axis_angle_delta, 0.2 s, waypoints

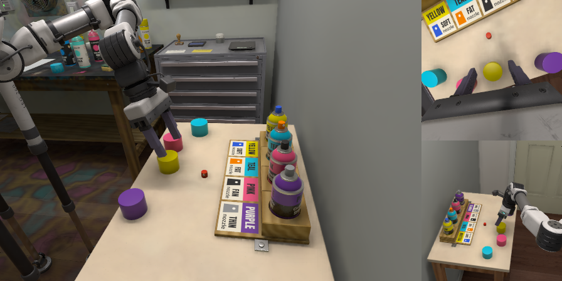R 681 -202 931, 32 -13 -94, -37 -93 0, 70. Camera 766 -722 1248, 3 85 -52, 100 -6 -6

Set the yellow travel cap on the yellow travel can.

position: -0.8 0.7 -1.3; rotation: 0.32 0.95 -0.05 0.3
